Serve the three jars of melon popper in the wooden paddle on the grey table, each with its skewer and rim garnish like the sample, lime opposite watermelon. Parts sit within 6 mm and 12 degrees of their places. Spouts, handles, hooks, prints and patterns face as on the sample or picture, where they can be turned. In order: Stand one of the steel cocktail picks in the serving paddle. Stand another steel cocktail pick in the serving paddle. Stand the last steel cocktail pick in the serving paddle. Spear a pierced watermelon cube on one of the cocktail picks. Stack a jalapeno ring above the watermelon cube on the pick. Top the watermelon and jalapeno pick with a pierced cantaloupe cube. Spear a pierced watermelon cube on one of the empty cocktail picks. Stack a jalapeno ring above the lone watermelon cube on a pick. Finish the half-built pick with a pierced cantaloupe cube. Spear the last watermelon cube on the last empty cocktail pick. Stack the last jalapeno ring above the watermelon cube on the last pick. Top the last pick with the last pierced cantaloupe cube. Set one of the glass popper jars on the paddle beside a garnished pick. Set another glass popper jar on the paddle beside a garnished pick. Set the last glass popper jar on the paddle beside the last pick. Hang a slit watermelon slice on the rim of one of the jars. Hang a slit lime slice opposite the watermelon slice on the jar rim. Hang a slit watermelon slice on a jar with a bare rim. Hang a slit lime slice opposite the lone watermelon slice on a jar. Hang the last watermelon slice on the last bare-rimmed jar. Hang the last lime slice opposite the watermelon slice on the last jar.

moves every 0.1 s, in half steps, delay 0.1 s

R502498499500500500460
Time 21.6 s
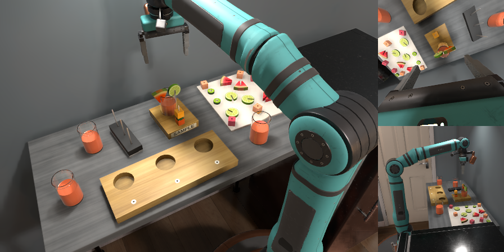C545 R477629443500600500404500471110

R504498489500498500460
R504498476500498500460
R507496446500494500460
R510494413500488500465
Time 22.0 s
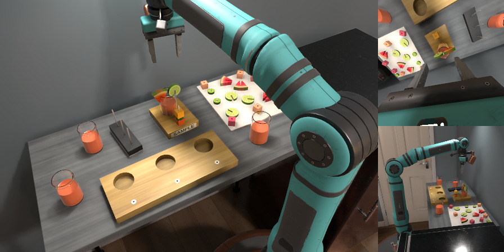C545 R477629442500600500405500470055

R513492379500480500500
R517492355500474500500
R519492340501468502500
R519492334501464502500
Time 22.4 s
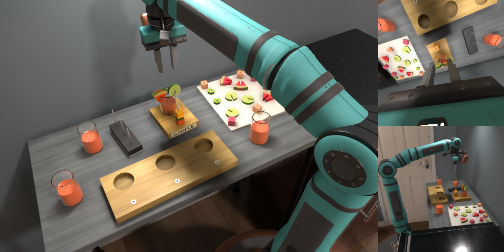C545 R479628425501600500408500461030

R519492334500464500500
R519492336498466501500
R517492350498472501500
R517492368498476501500
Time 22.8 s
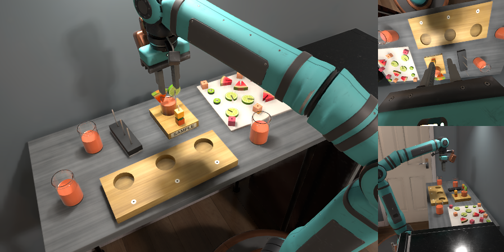C545 R481627400500600501417501445030

R513494396498482501500
R510496424
R507498450
hold
